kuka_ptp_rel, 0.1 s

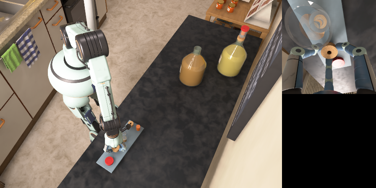R joints 38 51 110 9 16 9, 351 -287 781, 0 -1 -100, 57 -82 1, 36, tips 0 -26 146, 23 13 146, -23 13 146. Torso joints 317. Base. Camera 705 -703 1945, -27 54 -80, 90 44 0

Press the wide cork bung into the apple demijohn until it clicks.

GRIP(19.1)
SET_thumb({thumb_x 0.0, thumb_y 4.6, thumb_z -3.2})
SET_index({index_x -4.8, index_y -2.6, index_z -5.3})
SET_middle({middle_x 5.1, middle_y -2.7, middle_z -5.0})
